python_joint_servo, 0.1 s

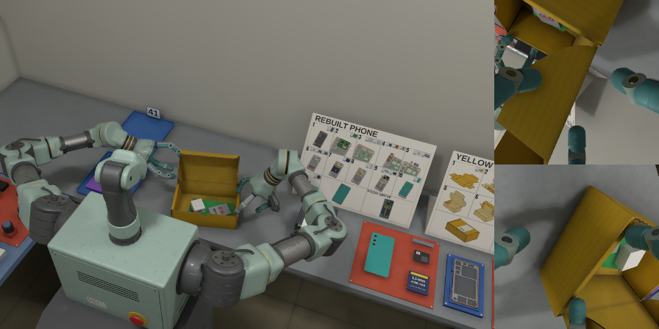R joints 68 35 -71 83 -111 95 88, 526 -114 872, -14 47 -87, -24 84 49, 90, tips 0 -52 146, 47 27 146, -45 27 146. L joints 63 56 -74 97 -70 47 79, 536 150 933, 23 -83 -50, 36 55 -75, 67, tips 0 42 147, 36 -21 146, -36 -21 146. Torso joints 361. Base. Camera -528 -425 2151, 68 20 -71, 34 -94 6
right.servo_j([1.181, 0.604, -1.239, 1.443, -1.944, 1.655, 1.543])
right.gripper.move(0.090)
right.move_thumb(0.000, -0.052, 0.146)
right.move_index(0.047, 0.027, 0.146)
right.move_middle(-0.045, 0.027, 0.146)
left.servo_j([1.096, 0.972, -1.296, 1.698, -1.224, 0.828, 1.372])
left.gripper.move(0.067)
left.move_thumb(0.000, 0.042, 0.147)
left.move_index(0.036, -0.021, 0.146)
left.move_middle(-0.036, -0.021, 0.146)
torso.move(0.361)
base.move(0.000, 0.000, 0.000)

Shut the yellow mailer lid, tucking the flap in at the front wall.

right.servo_j([1.171, 0.602, -1.250, 1.453, -1.970, 1.639, 1.562])
right.gripper.move(0.075)
right.move_thumb(0.000, -0.053, 0.146)
right.move_index(0.044, 0.018, 0.147)
right.move_middle(-0.044, 0.022, 0.147)
left.servo_j([1.097, 0.971, -1.296, 1.694, -1.224, 0.829, 1.371])
left.move_index(0.036, -0.021, 0.147)
